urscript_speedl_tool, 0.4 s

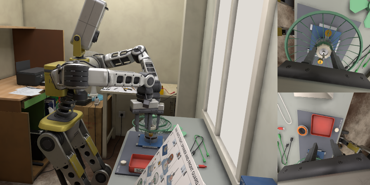R 36 403 976, 0 100 0, -96 0 -29, 42. L 89 478 1192, 0 100 0, 100 0 -9, 48. Base. Camera 579, 1 25 97, 100 -4 0

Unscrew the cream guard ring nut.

speedl(in_tool([0.000, 0.000, 0.000, 0.00, 0.00, 0.00]), a=5) # right
rq_move(158) # right
speedl(in_tool([0.000, 0.000, 0.000, 0.00, 0.00, 0.61]), a=5) # left
rq_move(108) # left
set_base([0.000, 0.000, 0.000])
